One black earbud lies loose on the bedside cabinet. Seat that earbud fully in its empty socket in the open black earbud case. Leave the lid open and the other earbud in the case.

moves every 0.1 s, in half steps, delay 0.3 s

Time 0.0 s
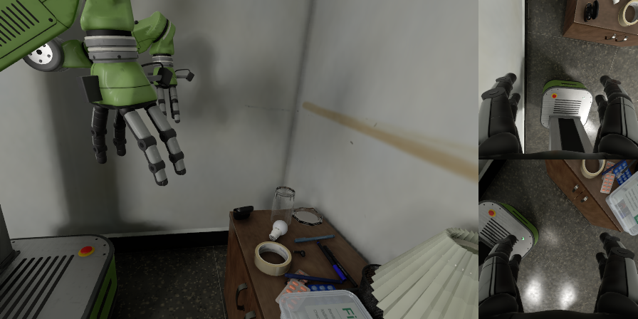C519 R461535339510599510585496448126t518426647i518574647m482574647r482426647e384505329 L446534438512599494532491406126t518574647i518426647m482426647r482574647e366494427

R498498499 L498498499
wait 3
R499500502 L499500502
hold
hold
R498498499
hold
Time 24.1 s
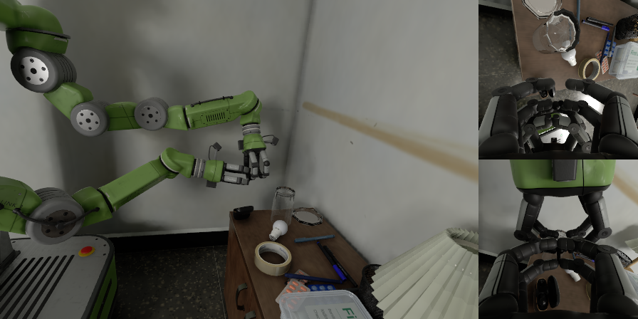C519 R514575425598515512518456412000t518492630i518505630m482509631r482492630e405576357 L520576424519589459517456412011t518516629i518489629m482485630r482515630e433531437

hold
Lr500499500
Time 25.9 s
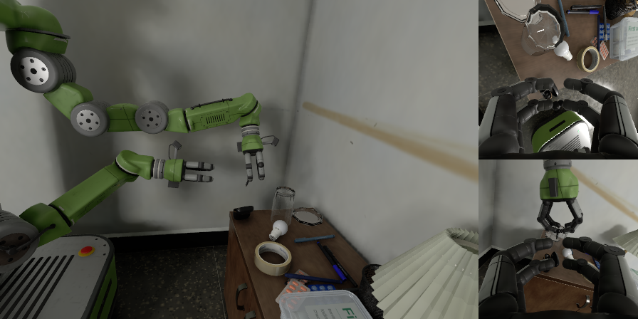C519 R485572421598508516518455412012t518486631i518514631m482514631r482486631e390582343 L519577422518587454487455411013t518515631i518486631m482485631r482515631e433534438

L494502495499534484500m500504498
L494502495497532483500
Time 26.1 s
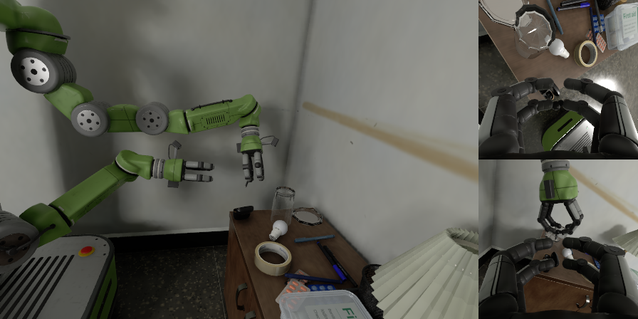C519 R485572421598508516518455412012t518486631i518514631m482514631r482486631e390582343 L519577422517586451473456414013t518515631i518486631m482485631r482515631e433535439

L495502494499532482500
L495502494499532482500r500495498
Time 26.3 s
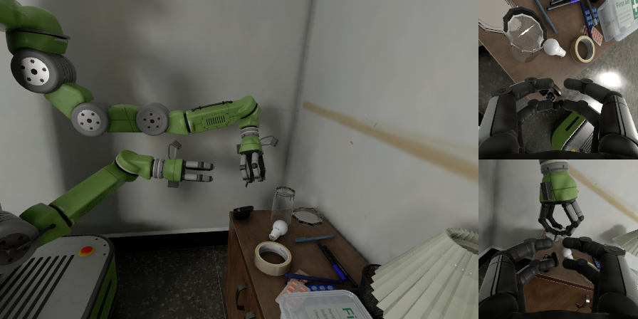C519 R485572421598508515518455412012t518486631i518514631m482514631r482486631e390582343 L518578421516585449461458418013t518515631i518486631m482485631r482515631e433536439

L495502494499532482500m500505499
L494502495499532482500
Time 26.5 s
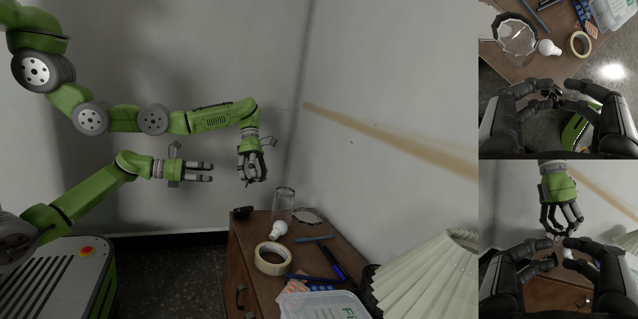C519 R485572421598508515518455412012t518486631i518514631m482514631r482486631e390582343 L518578421514583447448460424013t518515631i518486631m482485630r482515631e434536440

L494500495497532480500
L494502495497530480500m500505498
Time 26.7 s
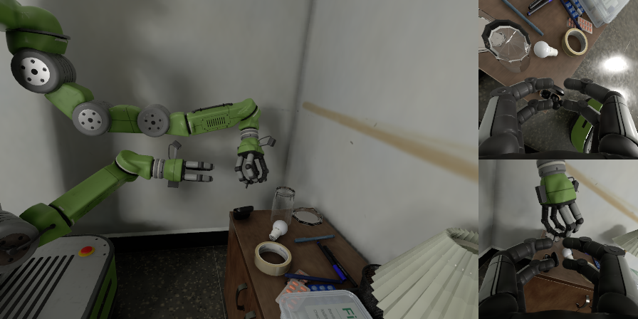C519 R485572421598508515517455412012t518486631i518514631m482514631r482486631e390582343 L517578420514582444437464431013t518515631i518486631m482485630r482515631e434537440

L494502495497530480500
L494502495497530480500r500494498
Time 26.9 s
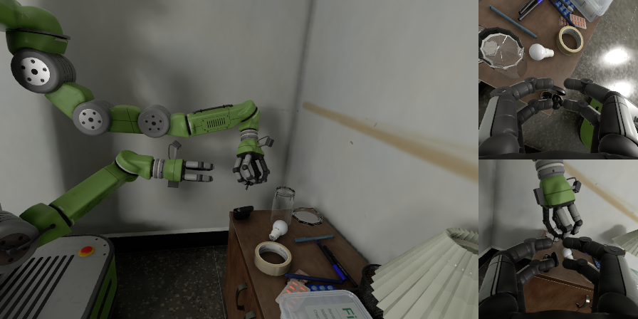C519 R485572421598508515518455412012t518486631i518514631m482514631r482486631e390582343 L517579419512581442426469440013t518515631i518486631m482485631r482515631e434538440

L494502495497530480500
L495502494497530478500
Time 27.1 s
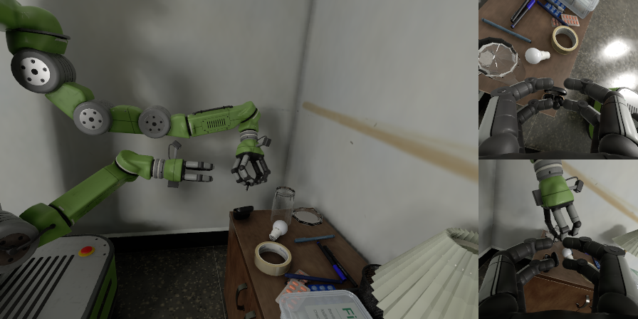C519 R485572421598508515518455412012t518486631i518514631m482514631r482486631e390582343 L516579419512579440418474449013t518515631i518486631m482485631r482515631e434538441

L495502494497530478500
L495502494497530478500m500505497r500494497
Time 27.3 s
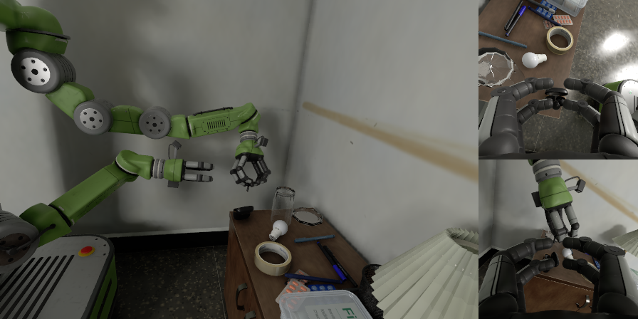C519 R485572421598508515518455412012t518486631i518514631m482514631r482486631e390582343 L516579418510578438411480460013t518515631i518486631m482485631r482515631e434539441

L494502495497530478500
L494502495495528479500
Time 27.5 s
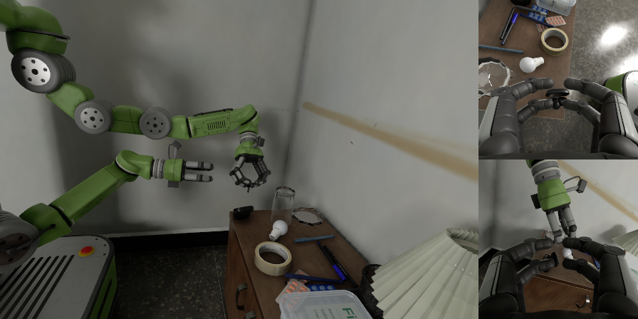C519 R485572421598508515518455412012t518486631i518514631m482514631r482486631e390582343 L515580418509576436405487470013t518515631i518486631m482485631r482515631e434540441

L494510495496524482500
L495524494496518485500
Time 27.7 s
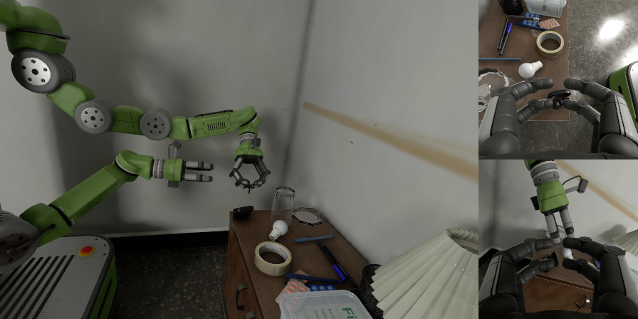C519 R485572421598508515518455412012t518486631i518514631m482514631r482486631e390582343 L514580417508574433401497484013t518515631i518486631m482485631r482515631e434540442

L497530498500512490500m500505498
L498526499
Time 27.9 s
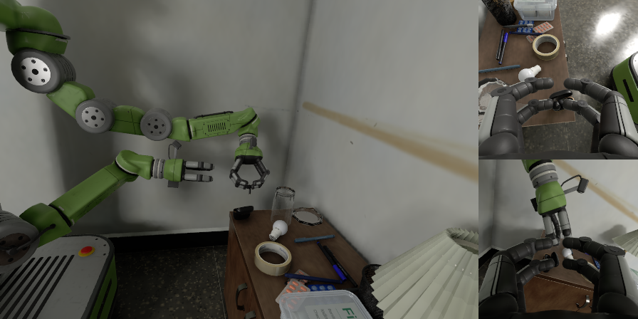C519 R485572421598508515518455412012t518486631i518514631m482514631r482486631e390582343 L514580417507573432400502492013t518515631i518486631m482485630r482515631e435540442

L498514499r500494496
hold
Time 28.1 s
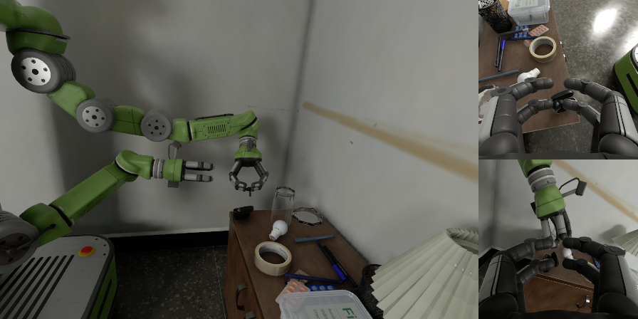C519 R485572421598508515518455412012t518486631i518514631m482514631r482486631e390582343 L514583416506571430400508499013t518515631i518486631m482485630r482515631e435542442

L498502499
hold
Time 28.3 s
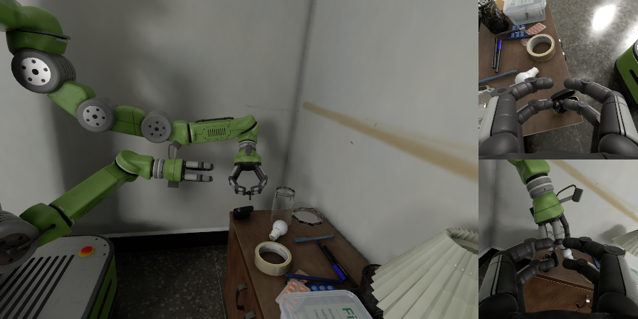C519 R485572421598508515518455412012t518486631i518514631m482514631r482486631e390582343 L514586416506571430400510502013t518515631i518486631m482485630r482515631e435542442

Lr500494497
hold
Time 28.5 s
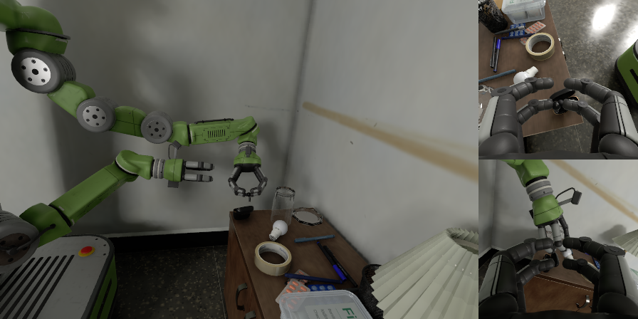C519 R485572421598508515517455412012t518486631i518514631m482514631r482486631e390582343 L513587416506572430400510502013t518515631i518486631m482485630r482515630e435543442

hold
L495512506497494500500
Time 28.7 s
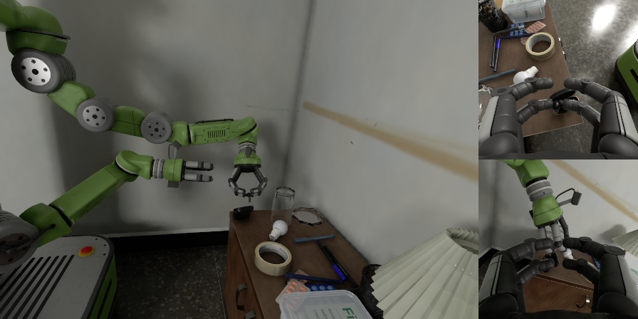C519 R485572421598508515517455412012t518486631i518514631m482514631r482486631e390582343 L514587416506572430400510502013t518515631i518486631m482485630r482515630e435543442

L495526514496488502500m500506498
L496532512496490502500
L498530506497494500500
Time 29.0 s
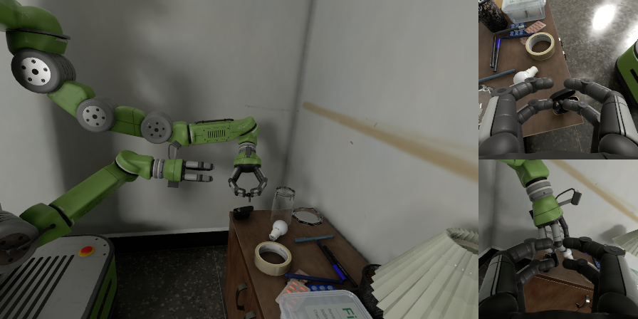C519 R485572421598508515517455412012t518486631i518514631m482514631r482486631e390582343 L514587416506571430400510501013t518515631i518486631m482485630r482515630e435543442

L497522500500496500500
L497512500
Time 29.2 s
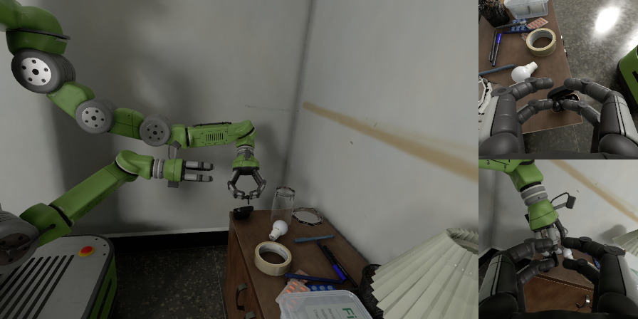C519 R485572421598508515518455412012t518486631i518514631m482514631r482486631e390582343 L513591418509570429400509496013t518515631i518486631m482485630r482515630e433545443

L498504499
hold
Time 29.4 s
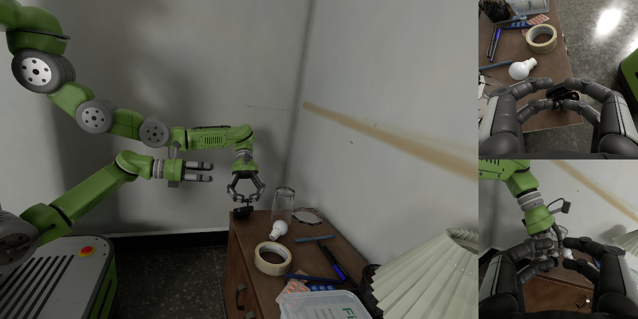C519 R485572421598508515518455412012t518486631i518514631m482514631r482486631e390582343 L513594418510570429400508495013t518515631i518486631m482485631r482515630e432547444

Lr500493497
hold
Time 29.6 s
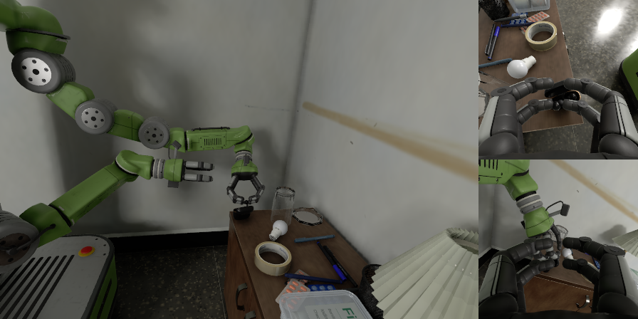C519 R485572421598508515517455412012t518486631i518514631m482514631r482486631e390582343 L513595418510570429401508494013t518515631i518486631m482485631r482515630e432548443

hold
L498500499
L498502499500502497500
L498504499
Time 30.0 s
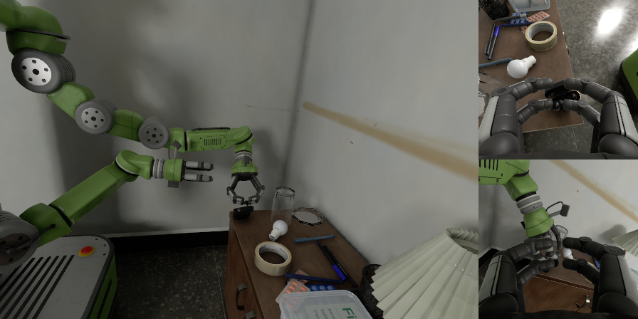C519 R485572421598508515517455412012t518486631i518514631m482514631r482486631e390582343 L513595418510570429401508494013t518515631i518486631m482485631r482514630e432548443

hold
L499500502
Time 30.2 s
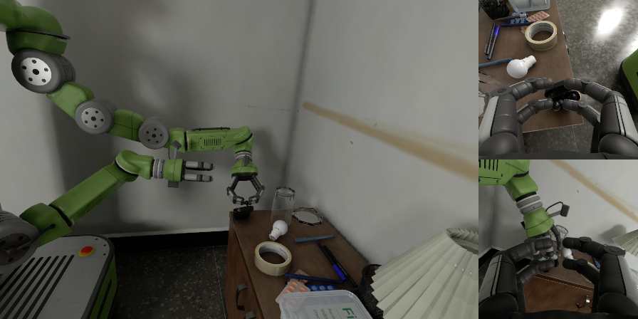C519 R485572421598508515517455412012t518486631i518514631m482514631r482486631e390582343 L513596418510570429401509494013t518515631i518486631m482485631r482514630e432548443

hold
L497500500
